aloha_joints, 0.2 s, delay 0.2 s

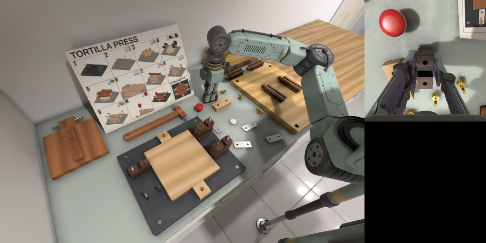R joints 48 102 -77 105 105 -99 -17, 693 54 918, 0 -1 -100, 97 -23 0, 25. Torso joints 597. Base. Camera 283 487 1444, 51 -37 -78, -56 -83 3
[0.830, 1.786, -1.349, 1.833, 1.840, -1.731, -0.291, 0.21, 0.597, 0.000, 0.000, 0.000]

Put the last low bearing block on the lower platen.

[0.818, 1.820, -1.308, 1.802, 1.880, -1.768, -0.292, 0.00, 0.598, 0.000, 0.000, 0.000]
